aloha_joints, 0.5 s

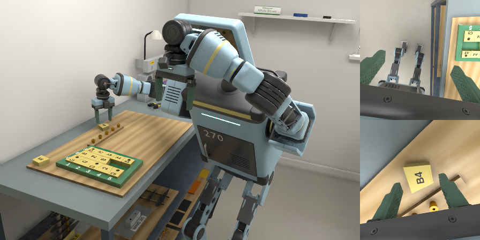R joints -41 54 84 102 -99 103 -101, 173 -689 904, 0 0 -100, -98 22 0, 61. L joints 150 1 -73 69 -65 115 -102, 430 -35 1225, 1 0 -100, 0 -100 0, 110. Torso joints 380. Base. Camera 1132 492 1513, -76 -54 -37, -60 80 6
[2.624, 0.012, -1.278, 1.199, -1.128, 2.009, -1.774, 1.00, -0.716, 0.948, 1.470, 1.779, -1.728, 1.791, -1.769, 0.56, 0.380, 0.000, 0.000, 0.000]

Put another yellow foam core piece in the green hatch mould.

[2.624, 0.012, -1.278, 1.199, -1.128, 2.009, -1.774, 1.00, -0.708, 0.939, 1.399, 1.776, -1.747, 1.730, -1.771, 0.49, 0.380, 0.000, 0.000, 0.000]
